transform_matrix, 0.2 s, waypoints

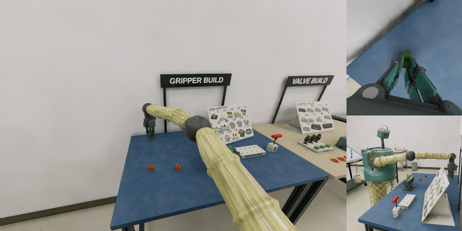R 962 157 42, 0 0 -100, -68 -73 0, 15. Base. Camera 143 -3 560, 92 -3 -39, -3 -100 0
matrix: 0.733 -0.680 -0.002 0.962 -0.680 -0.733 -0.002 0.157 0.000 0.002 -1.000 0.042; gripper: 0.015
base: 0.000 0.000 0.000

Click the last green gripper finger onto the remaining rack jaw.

matrix: 0.743 -0.669 0.004 0.963 -0.669 -0.743 -0.003 0.156 0.005 -0.001 -1.000 0.041; gripper: 0.000
